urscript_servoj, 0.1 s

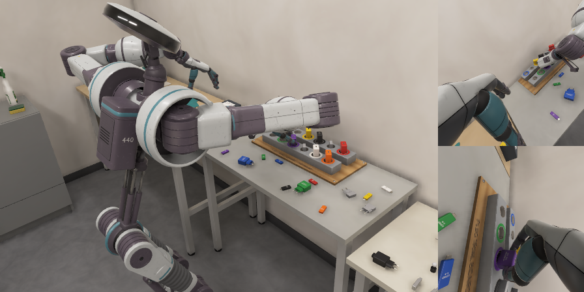R joints 105 20 -113 101 19 -70 47, 772 31 93, 51 -50 -70, 70 71 0, 22, tips 22 29 153, 22 87 155, 9 56 78. L joints 67 95 -42 131 79 -57 28, 534 397 326, 0 0 -100, -97 26 0, 119, tips 22 14 152, 30 -130 154, 6 -130 154. Torso joints 498. Base. Camera -432 -1093 1008, 49 72 -50, 79 -61 -9
servoj([1.8339, 0.3528, -1.9792, 1.7547, 0.3297, -1.2289, 0.8151]) # right
rq_move(207) # right
set_thumb([0.022, 0.029, 0.153]) # right
set_index([0.022, 0.087, 0.155]) # right
set_middle([0.009, 0.056, 0.078]) # right
servoj([1.1682, 1.6569, -0.7346, 2.2931, 1.3795, -1.0030, 0.4833]) # left
rq_move(0) # left
set_thumb([0.022, 0.014, 0.152]) # left
set_index([0.030, -0.130, 0.154]) # left
set_middle([0.006, -0.130, 0.154]) # left
set_torso([0.498])
set_base([0.000, 0.000, 0.0000])

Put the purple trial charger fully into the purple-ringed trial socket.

servoj([1.8335, 0.3536, -1.9797, 1.7522, 0.3282, -1.2242, 0.8138]) # right
rq_move(204) # right
set_thumb([0.022, 0.027, 0.153]) # right
set_index([0.022, 0.088, 0.155]) # right
set_base([0.000, 0.000, -0.0002])
